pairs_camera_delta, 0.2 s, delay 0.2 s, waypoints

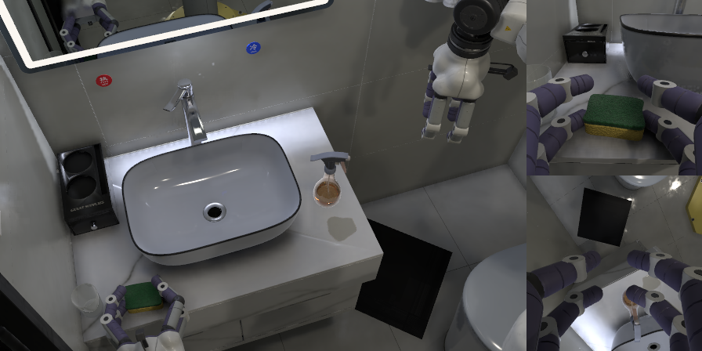R 423 -128 1332, 3 58 82, -21 80 -56, 37, tips 30 -31 234, 29 31 234, -29 31 234, -29 -31 234. L -300 296 1377, -29 -64 72, 95 -26 15, 61, tips 29 44 234, 29 -42 233, -29 -50 235, -29 51 234. Camera 2032, -3 -58 -81

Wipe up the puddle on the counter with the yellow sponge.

R: position x=+0 y=+0 z=+0 grip=+1 thumb thumb_x=+0 thumb_y=+0 thumb_z=+0 index index_x=+0 index_y=+0 index_z=+0 middle middle_x=+0 middle_y=+0 middle_z=+0 ring ring_x=+0 ring_y=-1 ring_z=+0 | L: rotation rx=-0.6 ry=+0.6 rz=+0.3 grip=+10 thumb thumb_x=+0 thumb_y=+4 thumb_z=+1 index index_x=+0 index_y=-6 index_z=+1 middle middle_x=+0 middle_y=+3 middle_z=+0 ring ring_x=+0 ring_y=-4 ring_z=+0
